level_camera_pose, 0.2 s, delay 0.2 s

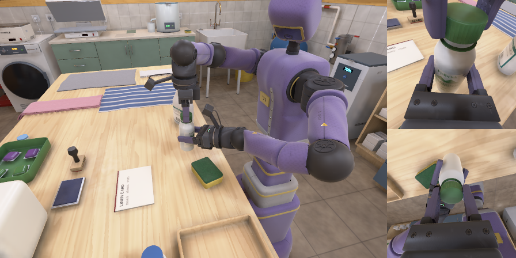R -27 309 527, 0 100 0, -8 0 100, 34. L -30 382 529, -90 18 39, 39 0 92, 46. Camera 493, -1 57 82, 100 1 0
R493577382500600500492500600034 L492595382410518539539500592046

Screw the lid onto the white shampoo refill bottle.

R494577382500600501571500571000 L492595382410518539539500592036
